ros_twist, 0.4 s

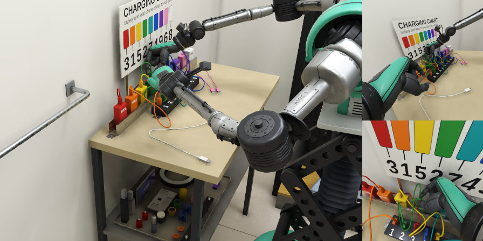R 675 -103 117, 9 54 -84, 100 -4 8, 0, tips 17 37 124, 17 58 125, 7 45 63, -10 43 56, -22 42 51. L 500 102 175, 7 -60 -80, -77 48 -42, 14, tips 15 -26 124, 15 -68 125, 7 -43 74, -10 -40 66, -22 -39 59. Base. Camera 23 1179 744, 33 -80 -50, -92 -40 4

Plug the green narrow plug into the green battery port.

right_twist: {linear: {x: -0.001, y: -0.003, z: -0.012}, angular: {x: 0.00, y: 0.01, z: 0.08}}
right_gripper: {position: 0.000}
right_thumb: {thumb_x: 0.000, thumb_y: 0.000, thumb_z: 0.000}
right_index: {index_x: 0.000, index_y: 0.000, index_z: 0.000}
right_middle: {middle_x: 0.000, middle_y: 0.000, middle_z: 0.000}
right_ring: {ring_x: 0.000, ring_y: 0.000, ring_z: 0.000}
right_little: {little_x: 0.000, little_y: 0.000, little_z: 0.000}
left_twist: {linear: {x: 0.000, y: 0.000, z: 0.000}, angular: {x: 0.00, y: 0.00, z: 0.00}}
left_gripper: {position: 0.014}
left_thumb: {thumb_x: 0.000, thumb_y: 0.000, thumb_z: 0.000}
left_index: {index_x: 0.000, index_y: 0.000, index_z: 0.000}
left_middle: {middle_x: 0.000, middle_y: 0.000, middle_z: 0.000}
left_ring: {ring_x: 0.000, ring_y: 0.000, ring_z: 0.000}
left_little: {little_x: 0.000, little_y: 0.000, little_z: 0.000}
cmd_vel: {linear: {x: 0.000, y: 0.000}, angular: {z: 0.000}}
